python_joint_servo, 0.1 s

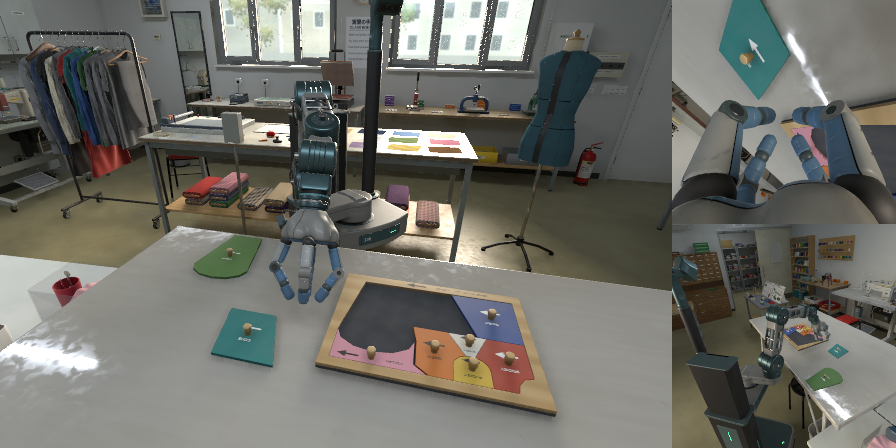R joints 86 -61 12 100 11 39 -91, 492 -423 93, 37 -34 -87, 57 81 -8, 37, tips 0 -28 157, 28 0 157, 0 28 157, -28 0 158. Torso joints 580. Base. Camera 983 -679 516, -75 49 -45, 55 84 1
arm.servo_j([1.504, -1.067, 0.203, 1.745, 0.200, 0.681, -1.582])
arm.gripper.move(0.037)
arm.move_thumb(0.000, -0.028, 0.157)
arm.move_index(0.028, 0.000, 0.157)
arm.move_middle(0.000, 0.028, 0.157)
arm.move_ring(-0.028, 0.000, 0.158)
torso.move(0.580)
base.move(0.000, 0.000, 0.000)

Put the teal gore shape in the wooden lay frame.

arm.servo_j([1.511, -0.907, 0.329, 1.526, 0.116, 0.904, -1.518])
arm.gripper.move(0.038)
arm.move_thumb(0.000, -0.029, 0.157)
